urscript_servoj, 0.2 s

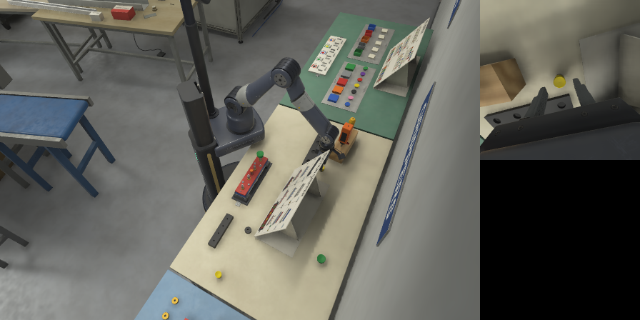R joints 56 49 84 0 46 -3, 329 -397 65, 0 0 -100, -80 -60 0, 53. Torso joints 577. Base. Camera -299 -1101 1356, 17 57 -81, 92 -39 -9
servoj([0.9762, 0.8590, 1.4728, 0.0017, 0.8082, -0.0537])
rq_move(133)
set_torso([0.577])
set_base([0.000, 0.000, 0.0000])

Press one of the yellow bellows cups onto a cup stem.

servoj([0.9751, 0.8735, 1.4753, 0.0017, 0.7915, -0.0527])
set_base([0.000, 0.000, 0.0004])
